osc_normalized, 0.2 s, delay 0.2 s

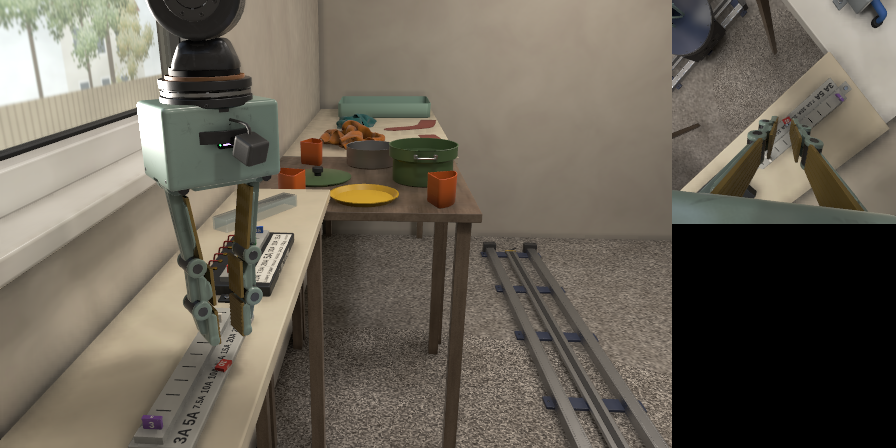R 901 142 72, 0 0 -100, 78 62 0, 25. Camera 734 696 376, 7 -94 -33, -100 -7 -1

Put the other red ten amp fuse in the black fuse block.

[-0.013, 0.011, -0.047, -0.001, -0.001, 0.348, 0.70]
